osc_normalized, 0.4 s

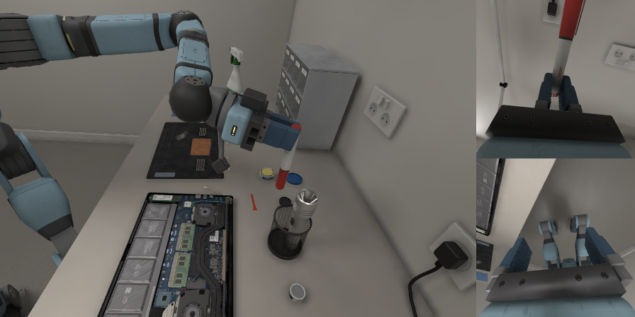R 511 16 245, 0 0 -100, 0 -100 0, 94. L 722 512 294, 84 51 -19, -52 85 -2, 16. Camera 882 202 487, -52 61 -60, 72 69 8

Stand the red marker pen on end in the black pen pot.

[0.000, 0.000, 0.000, 0.000, 0.000, 0.000, -1.00, 0.021, 0.011, -0.002, 0.029, -0.001, -0.013, 0.99]
